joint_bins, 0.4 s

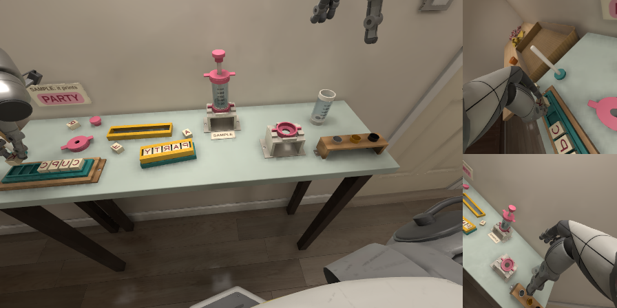R joints 20 121 12 110 -67 74 -150, 439 -352 337, 0 0 -100, 100 0 0, 104, tips 9 -10 133, 25 112 135, 7 113 135, -11 113 131. L joints 93 67 -94 112 78 -103 131, 623 356 77, -14 4 -99, -31 -95 1, 7, tips 16 -35 133, 17 -68 135, 7 -49 67, -11 -47 60. Torso joints 611. Base. Camera 128 -28 448, 62 -24 -75, -35 -94 0

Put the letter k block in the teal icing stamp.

128 128 128 128 128 128 128 255 128 128 128 128 128 128 128 128 128 128 128 128 126 125 127 126 131 124 138 0 128 128 128 128 128 128 128 128 128 128 128 128 128 128 128 128
